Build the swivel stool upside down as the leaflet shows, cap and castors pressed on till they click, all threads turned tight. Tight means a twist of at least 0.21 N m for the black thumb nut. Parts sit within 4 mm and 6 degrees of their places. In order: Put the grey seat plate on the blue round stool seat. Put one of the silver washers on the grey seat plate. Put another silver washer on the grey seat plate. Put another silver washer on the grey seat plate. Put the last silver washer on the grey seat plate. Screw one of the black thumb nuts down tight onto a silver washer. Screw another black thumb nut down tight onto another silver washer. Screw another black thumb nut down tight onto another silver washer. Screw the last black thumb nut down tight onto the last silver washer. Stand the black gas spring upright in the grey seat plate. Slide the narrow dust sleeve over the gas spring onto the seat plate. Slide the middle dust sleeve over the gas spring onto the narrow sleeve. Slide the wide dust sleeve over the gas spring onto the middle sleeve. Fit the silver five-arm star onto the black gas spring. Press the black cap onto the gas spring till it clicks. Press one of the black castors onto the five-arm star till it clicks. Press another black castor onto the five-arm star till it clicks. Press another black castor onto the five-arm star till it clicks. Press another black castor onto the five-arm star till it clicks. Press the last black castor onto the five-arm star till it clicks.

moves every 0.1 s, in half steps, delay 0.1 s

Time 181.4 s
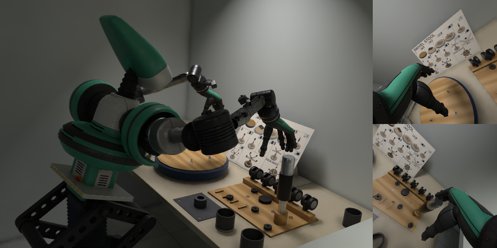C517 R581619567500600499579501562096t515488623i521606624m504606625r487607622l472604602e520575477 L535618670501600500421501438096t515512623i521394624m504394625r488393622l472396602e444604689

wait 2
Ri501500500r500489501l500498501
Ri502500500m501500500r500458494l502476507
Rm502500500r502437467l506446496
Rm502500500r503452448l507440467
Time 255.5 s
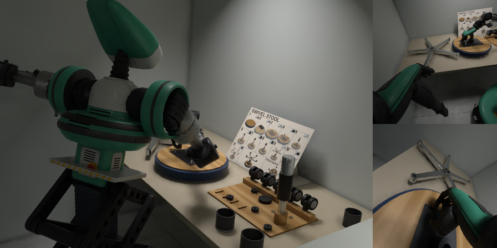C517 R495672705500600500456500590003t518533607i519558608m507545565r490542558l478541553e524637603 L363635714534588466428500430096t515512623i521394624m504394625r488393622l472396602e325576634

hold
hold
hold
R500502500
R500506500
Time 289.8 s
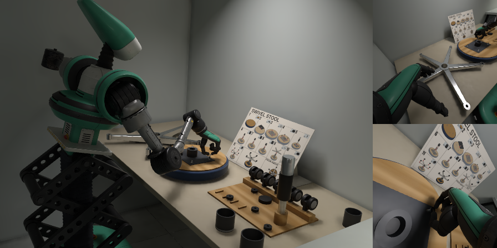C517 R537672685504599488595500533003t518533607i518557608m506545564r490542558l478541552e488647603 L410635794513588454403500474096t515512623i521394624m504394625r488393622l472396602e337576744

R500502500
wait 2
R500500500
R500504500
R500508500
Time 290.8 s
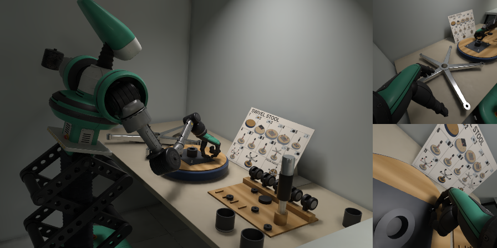C517 R537676685504599488595500533003t518533607i518557608m506545564r490542558l478541552e487647602 L410635794513588454403500474096t515512623i521394624m504394625r488393622l472396602e337576744

R500510500
R498510500
hold
R500502498
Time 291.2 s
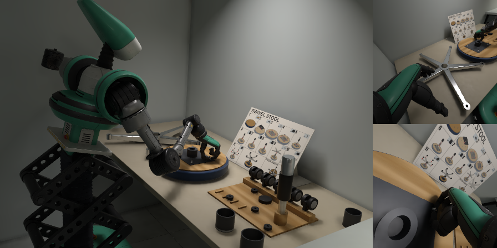C517 R537678685504599488595500533003t518533607i518557608m506545564r490542558l478541552e486648602 L410635794513588454403500474096t515512623i521394624m504394625r488393622l472396602e337576744

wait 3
Rt500503499i500497499
Rt500501500i500499500
Rt500499500i500501500
Rt500498500i500502500
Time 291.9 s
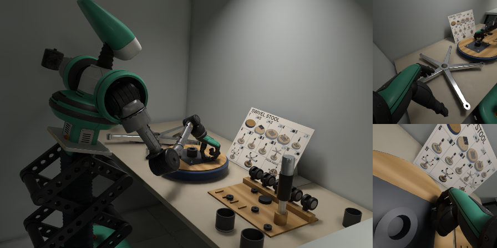C517 R537678685504599488595500533003t518533607i518557608m506545564r490542558l478541552e486648602 L409635794513588454403500474096t515512623i521394624m504394625r488393622l472396602e337576744

Rt500497500i500503500
Rt500497500i499504500
Rt500494500i499508500m500499502r500499502l500500501
Rt499494500i498510500m500499505r500498503l501498503
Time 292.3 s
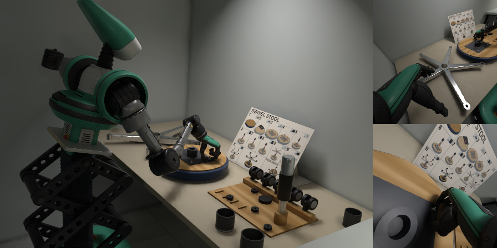C517 R537678685504599488595500533008t518530607i518561607m506545565r490542558l478541552e486648602 L410635794513588454403500474096t515512623i521394624m504394625r488393622l472396602e337576744

Ri499509501m500500506r500497504l501498503
Rt500499500i499506501m500500506r500498503l501498503
Rt500501500m500500504r500500502l500499503
Rm500500503r500500502l500500502
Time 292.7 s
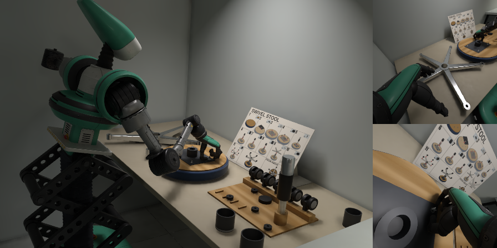C517 R537678685504599488595500533018t517525607i517571608m506544572r490539562l479539556e486648602 L409635794513588454403500474096t515512623i521394624m504394625r488393622l472396602e337576744

R500494500i500498500r500500502l500500502
R500480500t500502499i500498499r500501503l500501502
R500468502t501504498i501496498m500500497r500501499l500501499
R500462502t500504499r500500497l501501497
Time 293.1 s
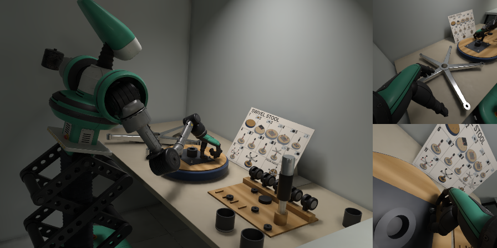C517 R537675685504599488595500533015t517527606i517570607m506544574r490540565l478539559e487648602 L410635794513588454403500474096t515512623i521394624m504394625r488393622l472396602e337576744

R500466500t500498500i500500501m500500501r500500501l501500501
R500480500t500499500i500498500m500499501r500500501l500500501
Rt500498501i500500501m500500502r500500503l500500503
R500498500t500502500i500497500m500500499r500500499l500500499
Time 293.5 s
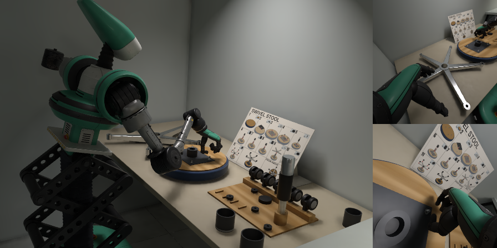C517 R537670685504599488595500532013t517527606i517567607m506543573r490540564l479539558e488647603 L410635794513588454403500474096t515512623i521394624m504394625r488393622l472396602e337576744

Rt500499501i500501501m500500501r500500501l500500501
hold
Rt500495505i499506507m499500506
Rt501489514i500517516m499503523
Rt500473517i504530516m499525544
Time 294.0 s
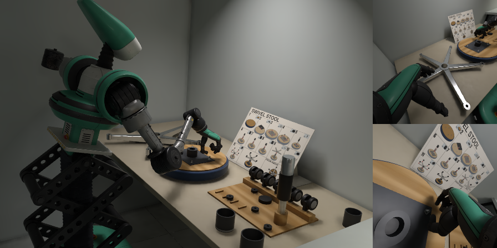C517 R537670685504599488595500532018t517524610i517571613m506543578r490540566l478539559e488647604 L410635794513588454403500474096t515512623i521394624m504394625r488393622l472396602e337576744

Rt497469511i506530508m500557543
Rt498477503i505515501m501557524
Rt498489499i503505499
Rt499495498i502502499m501513499
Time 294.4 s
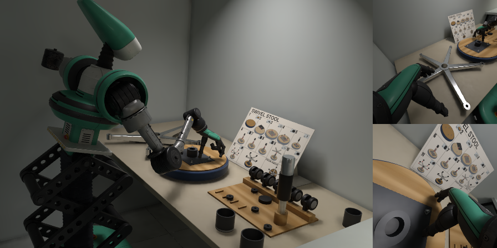C517 R537670685504599488595500533095t516492624i522603625m506599626r490540566l478539559e488647604 L410635794513588454403500474096t515512623i521394624m504394625r488393622l472396602e337576744

hold
hold
Rt500499500
hold
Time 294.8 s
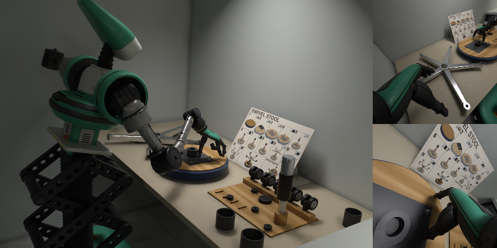C517 R537670685504599488595500533096t515488623i523601626m506606625r490540566l478539559e488647604 L410635794513588454403500474096t515512623i521394624m504394625r488393622l472396602e337576744

hold
hold
hold
R505498484t500508501i500499500m500497500
R514494463500502500500t500513501i500494500m500491500
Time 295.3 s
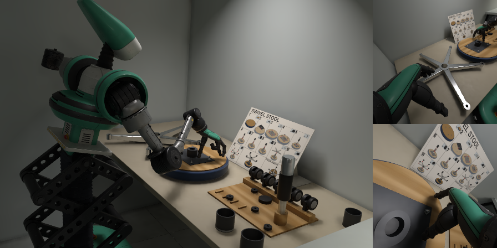C517 R537670685504599488595500533096t515488623i523601626m506606625r490540566l478539559e488647604 L410635794513588454403500474096t515512623i521394624m504394625r488393622l472396602e337576744

R527492435502504500500t500515501i500492499m500488500
R537488410502506500500t500513500m500488500
R544486390504508500500t500513500i500493499m500488500e502490412
R548484381504508500500t500514500i500489500m500488500
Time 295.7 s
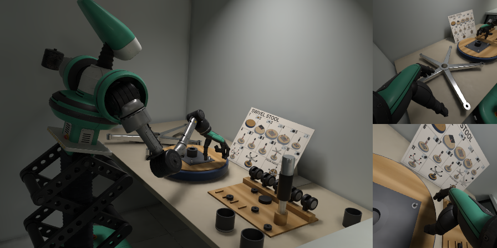C517 R542668672504599489595500530074t515505624i523592625m506594625r490540566l478539559e488647594 L410635794513588454403500474096t515512623i521394624m504394625r488393622l472396602e337576744

R548484377502508502500t500513500i500488500m500488500
R548484377502508502500t500504500i500488500m500488500
R546484376502508500500t500502500i500494500m500495500
R540486374502508500500t500502500i500495500m500495500
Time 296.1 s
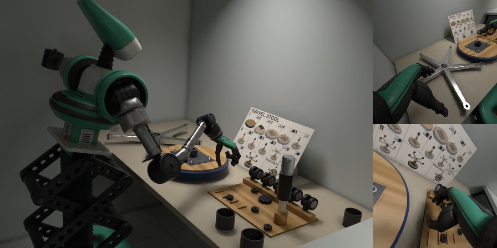C517 R553666647502600491597500524044t515519624i523578625m506578625r490540566l478539559e487643574 L410634794513588453403500474096t515512623i521394624m504394625r488393622l472396602e337576744

R534490372502508500500i500496500m500496500
R528492372504508500500i500498500m500497500
R515496371504510500500i500499500
R505500370504510500500
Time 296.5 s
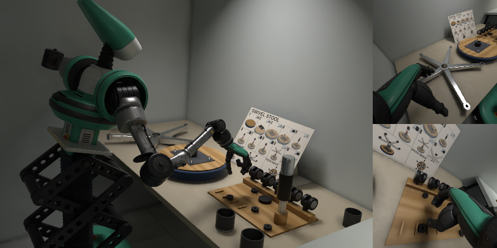C517 R560664620502600494598500519037t515521624i523573625m506573625r490540566l478539559e480637557 L410635794513588454403500474096t515512623i521394624m504394625r488393622l472396602e337576744

R493508368502510500500
R485514371502510500500
R495522372502510500500
R514530375502510500500
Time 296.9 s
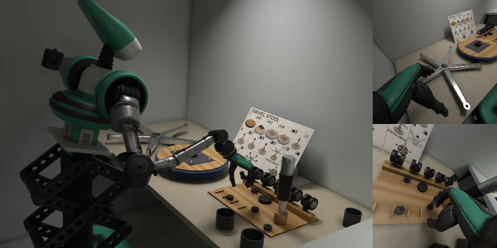C517 R559665592501600497599499512037t515521624i523573625m506573625r490540566l478539559e465634546 L410634794513588454403500474096t515512623i521394624m504394625r488393622l472396602e337576744

R542540386502508502500
R567546400502508500500e530486494
R578544418502506500500e548484500
R573542434502506500500
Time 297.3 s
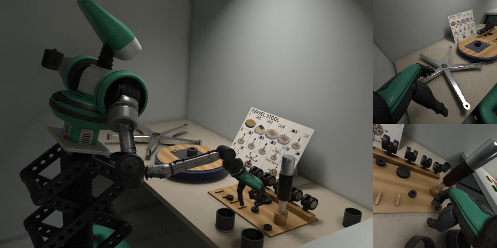C517 R567674568500600499600500506037t515521624i523573625m506573625r490540566l478539559e462633544 L409635794513588454403500474096t515512623i521394624m504394625r488393622l472396602e337576744

R552534457
R529528478
R512516493
hold
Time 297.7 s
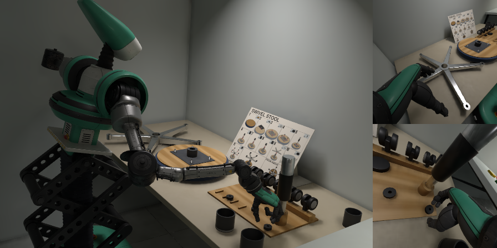C517 R578682558499600500600501503037t515521624i523573625m506573625r490540566l478539559e471631546 L410634794513588454403500474096t515512623i521394624m504394625r488393622l472396602e337576744

hold
hold
hold
R508510504500502498500
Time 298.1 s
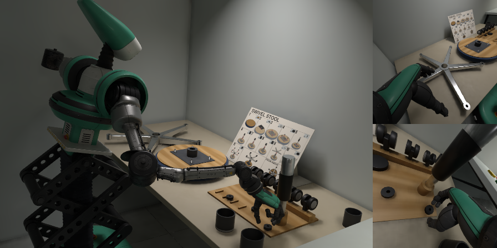C517 R578682558500600500600500503037t515521624i523573625m506573625r490540566l478539559e471632546 L410635794513588454403500474096t515512623i521394624m504394625r488393622l472396602e337576744

R516522505
R514528503
R508526500
R502518500
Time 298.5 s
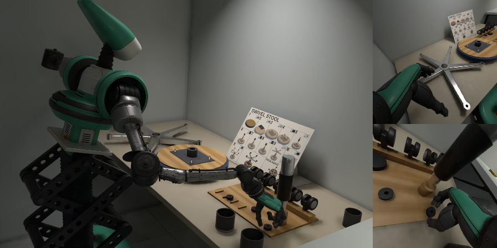C517 R581686559500600500600500503037t515521624i523573625m506573625r490540566l478539559e473632548 L410635794513588454403500474096t515512623i521394624m504394625r488393622l472396602e337576744

hold
hold
hold
Rt500505500i500495500m500495500
hold
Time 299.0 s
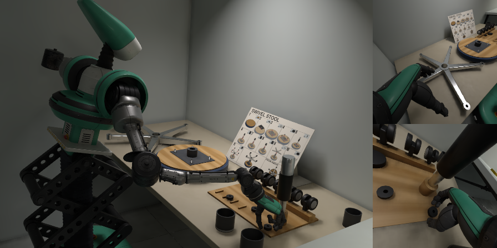C517 R581689559501600500600499503037t515521624i523573625m506573625r490540566l478539559e473633549 L410635794513588454403500474096t515512623i521394624m504394625r488393622l472396602e337576744

Rt500505500i500495500m500495500
Rt500500499i500495500m500495500
Rt500499500i500495500m500495500
Ri500495500m500495500
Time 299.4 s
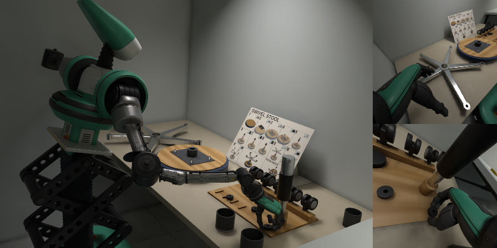C517 R581688559501600500600499503026t515525624i523566625m506566625r490540566l478539559e473633548 L409635794513588454403500474096t515512623i521394624m504394625r488393622l472396602e337576744

Ri500494500m500495500
Ri501500500m500495500
Rt501505499i500498499m500499499
Rt501512497i499496498m500497498r500500499l501500499
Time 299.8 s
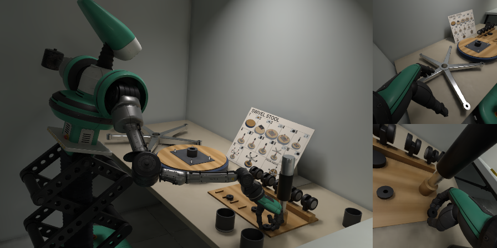C517 R581688559501600500600499503025t515522625i524562626m506561626r490540566l478539559e473633549 L410635794513588454403500474096t515512623i521394624m504394625r488393622l472396602e337576744

Rt501515496i499494498m500495497r500500497l501500497
Rt501513497i499493498
Rr500500497l501500497
Rt501513498m499494498r500500497
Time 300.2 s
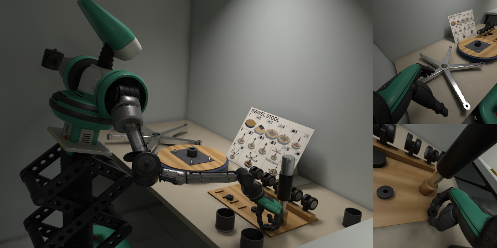C517 R581689559501600500600499503022t515525624i524562625m507561625r490540563l479539557e473633549 L410635794513588454403500474096t515512623i521394624m504394625r488393622l472396602e337576744

Rl500500498
Rt501514497r500500497l500500498
Ri499492498l500500498
R498492500t501514496m500494497r500501497l500501498
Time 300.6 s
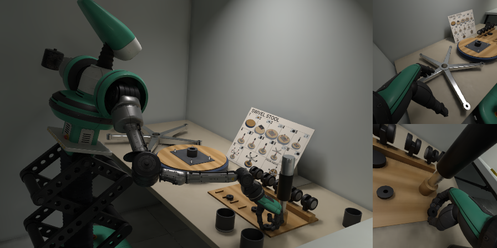C517 R581689559501600500600499503022t515525624i524562625m506561625r490540560l479539554e473633548 L410635794513588454403500474096t515512623i521394624m504394625r488393622l472396602e337576744

R494478502t501515496l500501498
R480468509i498491497
R457466520r500501499l500501499
R448452539t502516496m500493497
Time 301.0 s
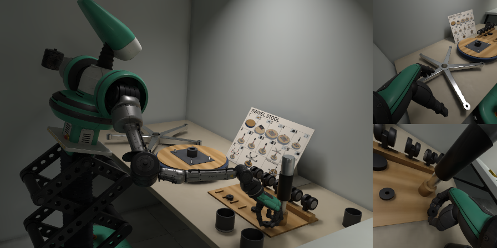C517 R579685560501600500600499503021t514525624i524562626m506561625r490541557l479540552e471633547 L410634794513588454403500474096t515512623i521394624m504394625r488393622l472396602e337576744

R459424558500498502500t502517496i498490497r499501499l500501499
R478402573r499501499
R492396579500496502500r500502499
R493408590500492502500
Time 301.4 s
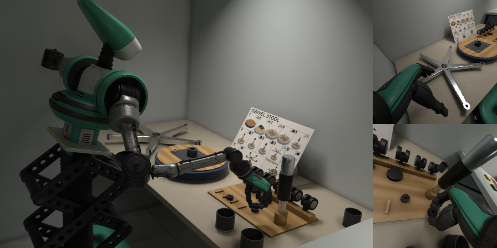C517 R571670571501600500600499503021t514525624i524562626m506561625r490542556l478542551e466632545 L409634794513588454403500474096t515512623i521394624m504394625r488393622l472396602e337576744

R485426605500486502500
R474450615500480502500
R468470622500476502500
R462488624500474500500
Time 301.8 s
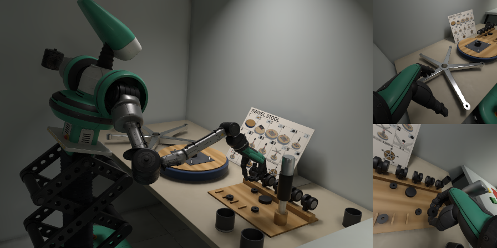C517 R568654592501600499599499512021t514525624i524562626m506561625r490543556l478542551e474629545 L410634794513588454403500474096t515512623i521394624m504394625r488393622l472396602e337576744

R460502624502476500500
R458510624502476502500
R456516624502476502500
R456518622502476500500
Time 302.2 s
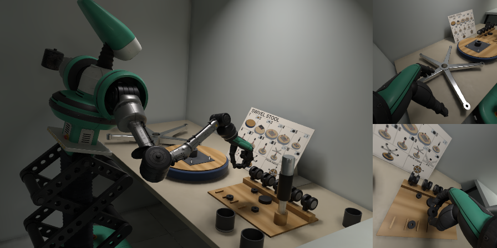C517 R560654618500600499596500529021t514525624i524562626m506561625r490543556l478542551e482628549 L410635794512588454403500474096t515512623i521394624m504394625r488393622l472396602e337576744

R456518622502474500500
R458518622502474500500
R458518624502474500500
R456518624502474500500
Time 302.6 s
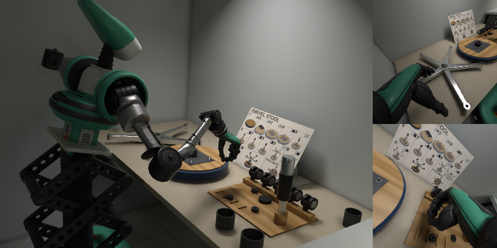C517 R550657644500600499589500546021t514525624i524562626m506561625r490543556l478542551e489633561 L410634794512588454403500474096t515512623i521394624m504394625r488393622l472396602e337576744

R456518624502474500500
R458518618502474500500
R463516608502478500500
R472516584500482500500
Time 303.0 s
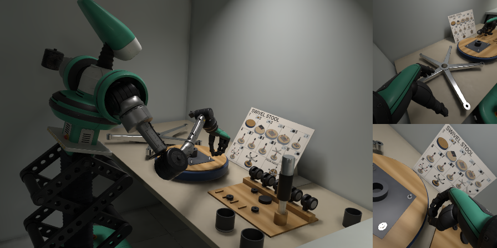C517 R542660666500600499580500560021t514525624i524562626m506561625r490543556l478542551e493639578 L410635794512588454403500474096t515512623i521394624m504394625r488393622l472396602e337576744

R483518553500488500500
R491516526
R496508508
R498502500502500500500
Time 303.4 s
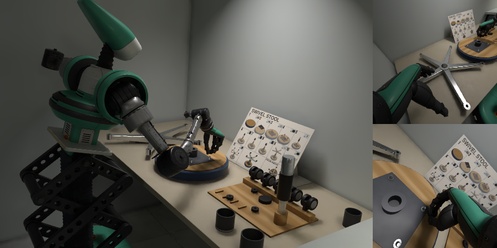C517 R537664682500600499572501569021t514525624i524562626m506561625r490543556l478542551e494641588 L410635795513588454403500474096t515512623i521394624m504394625r488393622l472396602e337576744

hold
R500498500
hold
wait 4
R501508510504500502500
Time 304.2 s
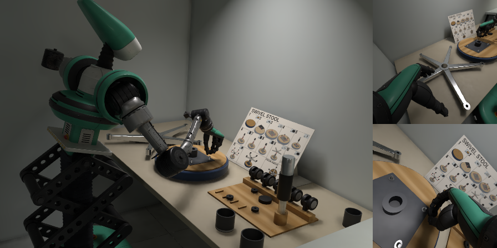C517 R537664682500600500572500569021t514525624i524562626m506561625r490543556l478542551e494641587 L410635794513588454403500474096t515512623i521394624m504394625r488393622l472396602e337576744

R503516520508500504500
R501522520508500504500
R501522514506500502500
R500514508
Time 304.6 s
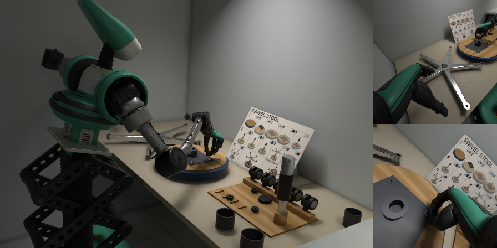C517 R537668686498600504572498569021t514525624i524562626m506561625r490543556l478542551e493643589 L410635794513588454403500474096t515512623i521394624m504394625r488393622l472396602e337576744

hold
hold
hold
R500502500t503517495m500494498
R500506500
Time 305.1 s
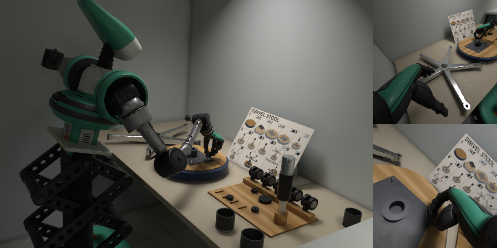C517 R537669687498600505572498569021t514525624i524562626m506561625r490543556l478542551e492643589 L410635794513588454403500474096t515512623i521394624m504394625r488393622l472396602e337576744

R500510500
R500514500
R500514500
R500512500
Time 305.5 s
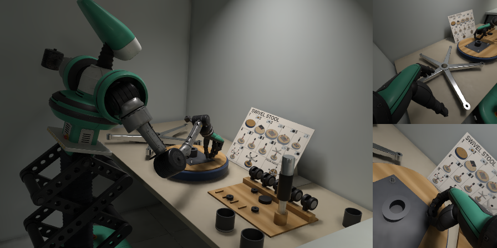C517 R537671687498600505572498569021t515525624i524562626m506561625r490543556l478542551e492643589 L409635794513588454403500474096t515512623i521394624m504394625r488393622l472396602e337576744

hold
R500500500
hold
hold
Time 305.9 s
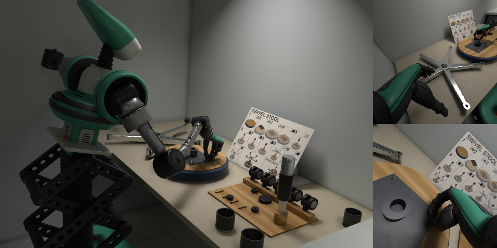C517 R537672687498600505572498569021t515525624i524561626m506560625r490543556l478542551e491644589 L409634794513588454403500474096t515512623i521394624m504394625r488393622l472396602e337576744

hold
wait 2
R502500500500504500500
R502500498500518500500
R502500498500532500500
